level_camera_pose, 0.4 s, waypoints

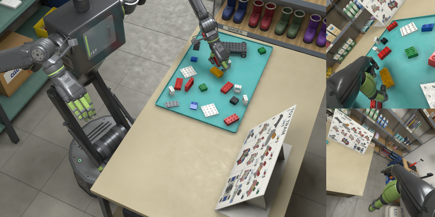R -304 1061 864, 0 100 0, 75 0 -66, 96, tips 15 -12 123, 21 106 124, 4 106 125, -13 107 122, -28 104 102. L 231 1462 1412, 0 100 0, -65 -1 76, 33, tips 15 -14 108, 15 -80 110, 6 -44 74, -10 -40 66, -21 -39 60. Base. Camera 2323, -2 78 62, 100 3 0
R424765466500600500575500434096t500500500i500500500m500500500r500500500l500500500 L558866603500600500435499576033t500500500i500500500m500500500r500500500l500500500 B500500500

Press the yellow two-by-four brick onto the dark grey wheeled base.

L557870602500600500435499576032t501498499i500502499m500500501
